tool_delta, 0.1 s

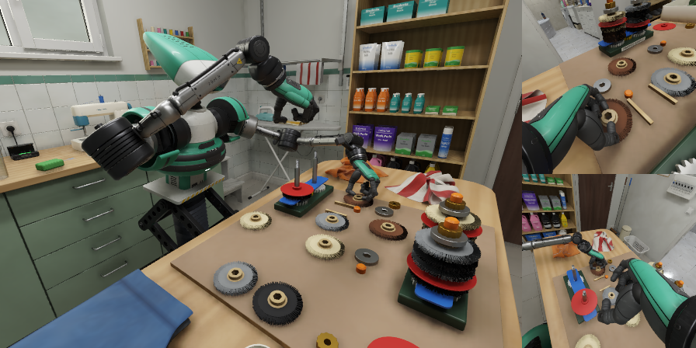R 85 115 684, -1 91 41, 100 -1 3, 23, tips 16 20 106, 17 73 108, 6 43 74, -10 40 66, -22 39 60. L 315 393 778, -34 91 -26, -59 1 81, 14, tips 17 -26 106, 17 -66 108, 6 -44 70, -10 -40 62, -21 -40 56. Base. Camera 413, -1 35 94, 100 3 0

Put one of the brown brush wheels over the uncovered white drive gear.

R500500500500500500501t500500500m500500500r500500500l500500500 L506500488500500500486t501492498i501508497m500500497r500500497l500500499 B500500500
